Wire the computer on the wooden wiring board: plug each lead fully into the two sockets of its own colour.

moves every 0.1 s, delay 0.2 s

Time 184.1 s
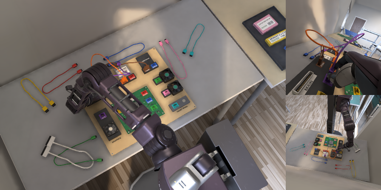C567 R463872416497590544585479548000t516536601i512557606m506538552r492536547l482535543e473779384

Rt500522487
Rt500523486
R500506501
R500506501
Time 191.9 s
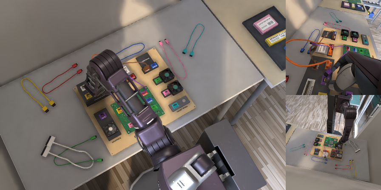C567 R468858415455584530589538526015t512520604i512558605m505536562r492534555l482533550e483752381

R501469499
R500478499e520487502
R500489499e514495505
hold
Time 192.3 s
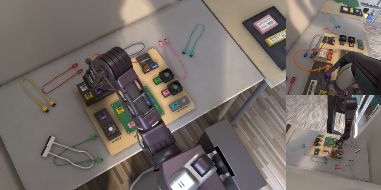C567 R468843415455584530589538526015t512520604i512558605m505536562r492534555l482533550e492739377

hold
R500499499
hold
hold
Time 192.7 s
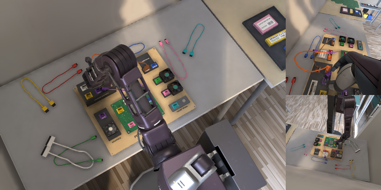C567 R468842415456584530589537526015t512520604i512558605m505536562r492534555l482533550e494738378

hold
B500498495
B499496488
B499492479
B498489470
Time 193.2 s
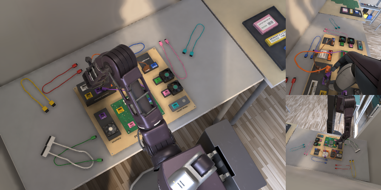C567 R469842416456584530589537526015t512520604i512558605m505536562r492534555l482533550e494738378

B497485461
B497483453
B496480446
B496478440
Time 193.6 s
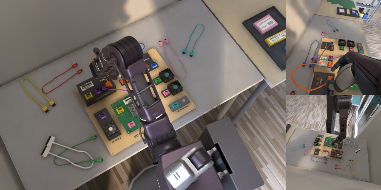C567 R477842427459584534591537518015t512520604i512558605m505536562r492534555l482533550e500738388

B495476435
B494474428
B494472425
B494471421
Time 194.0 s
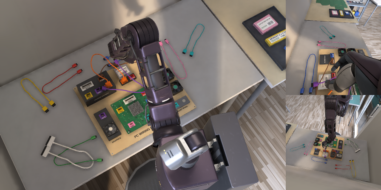C567 R502842452466584542593537499015t512520604i512558605m505536562r492534555l482533550e519738412

B493471419
B493470417
B493469416
B493470418
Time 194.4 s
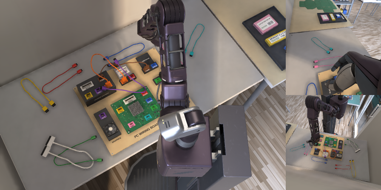C567 R538842474477584549590537477015t512520604i512558605m505536562r492534555l482533550e545738431

B493470418
B494471421
B494473425
B494474429
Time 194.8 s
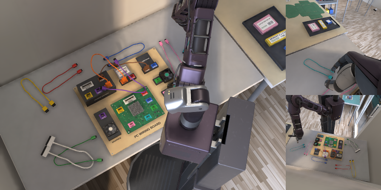C567 R579842487490584553582537456015t512520604i512558605m505536562r492534555l482533550e574738444

B495476435
B496478441
B496481446
B497484455
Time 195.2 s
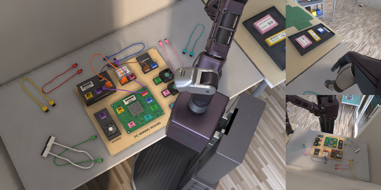C567 R615842490501584554571538440015t512520604i512558605m505536562r492534555l482533550e600738449

B497486462
B498489470
B499492479
R498500499 B500496488
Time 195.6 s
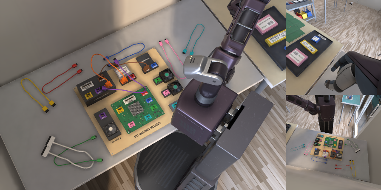C567 R637842488508584553562538431015t512520604i512558605m505536562r492534555l482533550e616738449

hold
hold
hold
hold
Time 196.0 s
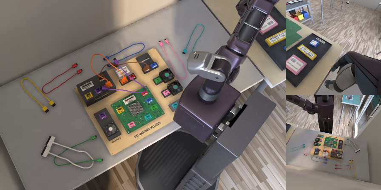C567 R642842488509584553560538430015t512520604i512558605m505536562r492534555l482533550e618738449

hold
R498489499502501501500i500499500e508494489
R495479497505502504500t501505499i501495499r500500499e516488476
R490482492510504510500t500504500i500496500r499500500e526490467
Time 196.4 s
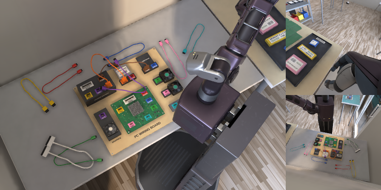C567 R642842487509584553560538430015t512520604i512558605m505536562r492534555l482533550e619737447

R484492489515506517500t500503500i500498500e528494467
R477499487516507522500t500506499i500494499m500500499r500500499l500500499e525497469
R471501486513507524500t500499500i500499500m500500501r501500500l501500500
R466501484509507526500t501504499i501495499m500501500r500500499
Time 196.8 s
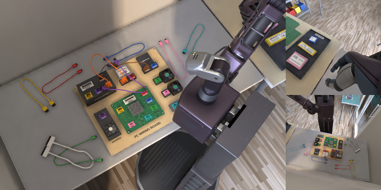C567 R637835485499575566547559434009t513524604i513555605m505536562r491534555l482533550e629733434

R463501483506507527500t500499500i500501500m500501501r500500501l500500501
R463501482502506527500t500504499i500496499m500500499r500500499l500500499
R461501482499505528500t499497501i499503501m500500501r500500501l500500501e546536465
R459501482496504528500t500501500i500499500m500499500r500500499l501500500e551552464
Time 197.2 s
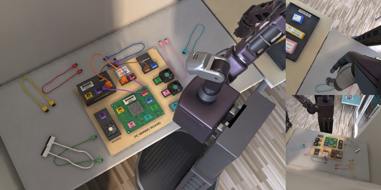C567 R624835480483564575518577439005t513526603i513551604m505537562r492534555l482533550e637735425

R458501482494503528500t501506499i501495499m500500498r500500498l500500499e545560470
R456501482490501527500t500499501i500502501m500500501r500500501l500499500
R455500482488499525500m500500501r500500501l500500501e518541498
R453500482485498524500i499505501l500500501e512535508
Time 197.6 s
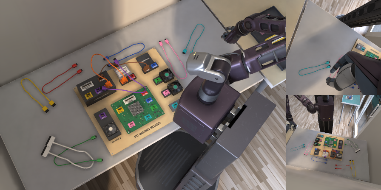C567 R608836472464556574483574435003t513527603i513551604m505536562r492534554l482533550e655753411

R452500481483496523500e509536515
R451500481481493521500e504535525
R450500481480491518500
R447500480479489514500
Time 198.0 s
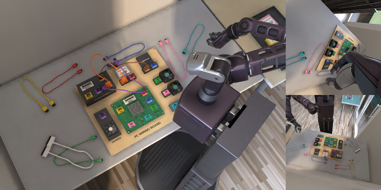C567 R588836464442554562462549422007t513525605i513554605m505536563r492534555l482533550e661769413

R446500480479486511500
R446500479480484507500
R445499479481483504500
R445499479484482499500
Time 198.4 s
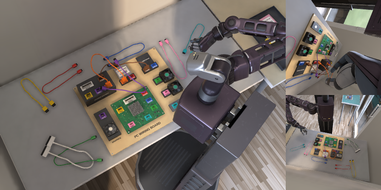C567 R567836454423554535469516406008t513525605i513554605m505536563r492534555l482533550e658781431

R444499480488481496500
R443499478491481493500
R443499477494482490500
R443499477499484487500
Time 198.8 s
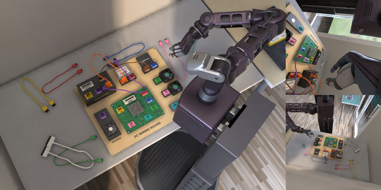C567 R544835445419558501494492401008t513525605i513554605m505536563r492534555l482533550e640789456

R444498477504486486500e419503531
R443498475509489484500e414491523
R444499474514493484500e412483512
R444502473519498485500e412475501
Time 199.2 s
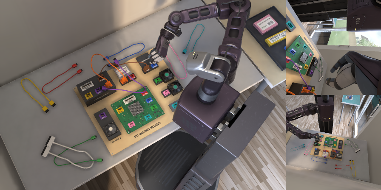C567 R518835434435573480518489402008t513525605i513554605m505536563r492534555l482533550e599793475

R446505473522504488500e417468490
R451511473524510492500e424465481
R459518476524514497500e435466474
R468529481522518502500
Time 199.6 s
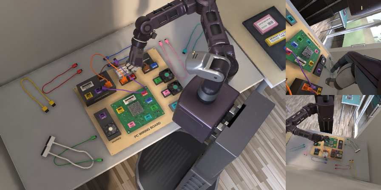C567 R495838424452588503518513402008t513525605i513554605m505536563r492534555l482533550e564781472

R476539485519519505500
R485547488514515507500
R492547492508510507500
R498542495504506504500
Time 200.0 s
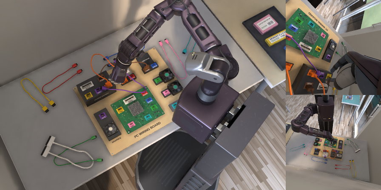C567 R483849419456582537496539408008t513525605i513554605m505536563r492534555l482533550e546774463

R501532498
R502518498
hold
hold
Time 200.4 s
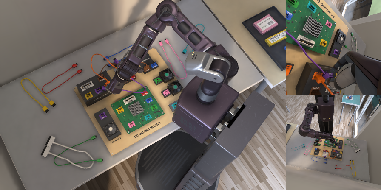C567 R481865417456576548485546413008t513525605i513554605m505536563r492534555l482533550e539786459

hold
R500500499
R500502499
R500511497
R499520496
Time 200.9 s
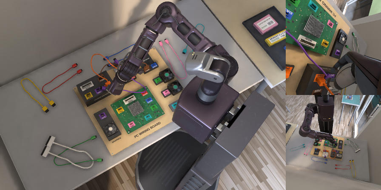C567 R481867417455576547485546412008t513525605i513554605m505536563r492534555l482533550e539788459

R498521499
R498516503
R498512504
R499509504
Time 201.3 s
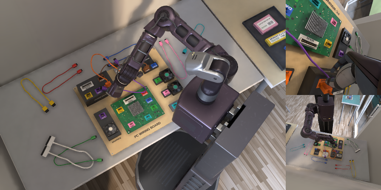C567 R480875417456576547485546412008t513525605i513554605m505536563r492534555l482533550e538794458

R499505502
hold
hold
hold
